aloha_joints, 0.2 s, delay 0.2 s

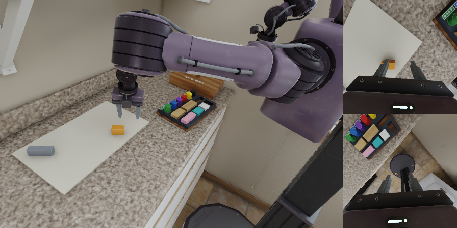R joints 151 31 -110 142 -54 41 -131, 267 -78 291, 0 0 -100, -39 -92 0, 48. L joints 105 60 -124 95 -60 7 84, 512 334 90, 12 -10 -99, -65 -76 0, 60. Torso joints 866. Base. Camera -38 670 577, 56 -59 -59, -65 -75 13
[1.841, 1.048, -2.163, 1.655, -1.044, 0.121, 1.465, 0.54, 2.637, 0.540, -1.921, 2.487, -0.951, 0.719, -2.292, 0.44, 0.866, 0.000, 0.000, 0.000]

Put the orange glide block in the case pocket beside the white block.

[1.805, 1.108, -2.168, 1.568, -1.012, 0.130, 1.410, 0.57, 2.637, 0.543, -1.923, 2.488, -0.952, 0.718, -2.296, 0.44, 0.866, 0.000, 0.000, 0.000]
